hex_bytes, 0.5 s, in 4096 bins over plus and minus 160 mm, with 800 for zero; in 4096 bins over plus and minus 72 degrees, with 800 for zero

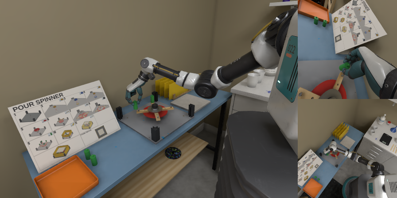R -100 431 855, 0 100 -1, -98 -1 -18, 16, tips 15 30 124, 24 60 125, 6 62 126, -10 43 56, -22 41 51. Base. Camera 573, -2 44 90, 100 5 0

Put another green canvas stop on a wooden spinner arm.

6C074B8A48007FA84BFE58087F480D800800800800800800800800800800800800800800800
